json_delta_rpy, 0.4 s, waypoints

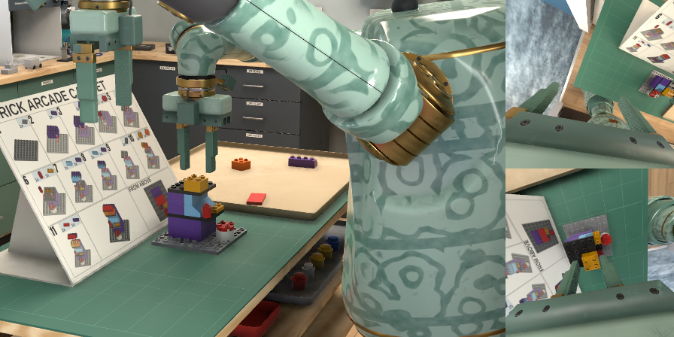R 427 -147 140, -1 0 -100, -98 19 1, 38. L 446 217 306, 0 0 -100, 0 -100 0, 110. Base. Camera 51 1220 499, 19 -95 -25, -98 -20 1

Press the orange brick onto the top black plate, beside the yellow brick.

{"right": {"position": {"x": -9.3, "y": -89.7, "z": 14.4}, "rotation": {"roll": -0.1, "pitch": 0.2, "yaw": -3.5}, "grip": 0.39}, "left": {"position": {"x": -0.2, "y": -0.4, "z": 0.0}}, "base": {"forward": 0.0, "left": 0.1, "turn_left": 0.0}}
